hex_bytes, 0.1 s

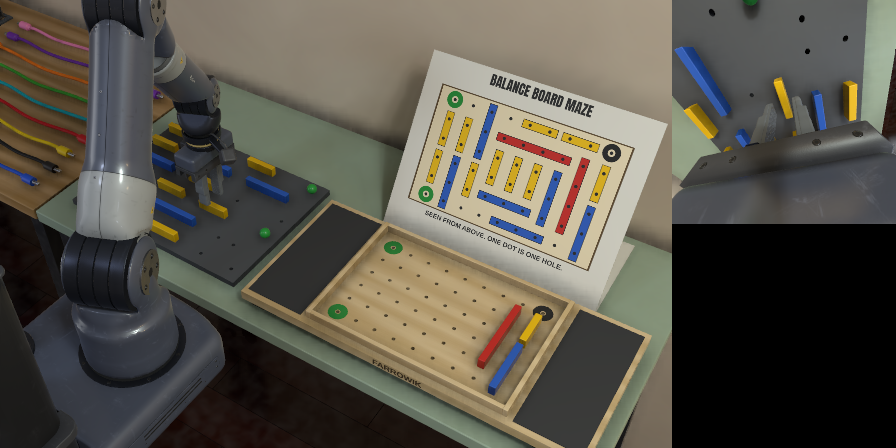R -259 1071 1240, 0 100 -1, -57 -1 -82, 26. Base. Camera 1130, -1 68 73, 100 2 0

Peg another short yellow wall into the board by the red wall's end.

80080B84F800800800C39800800800
